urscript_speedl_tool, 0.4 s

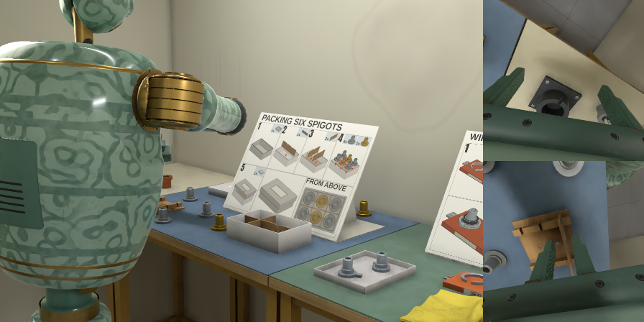R -253 402 1677, 0 100 -1, -75 0 -66, 26. L -446 375 1825, 1 100 -1, -86 1 50, 110. Base. Camera 471, 0 19 98, 100 0 0

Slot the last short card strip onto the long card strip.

speedl(in_tool([0.000, 0.002, 0.016, 0.00, 0.00, 0.00]), a=5) # right
rq_move(195) # right
speedl(in_tool([0.000, 0.000, 0.000, 0.00, 0.00, 0.00]), a=5) # left
rq_move(0) # left
set_base([0.000, 0.000, 0.000])
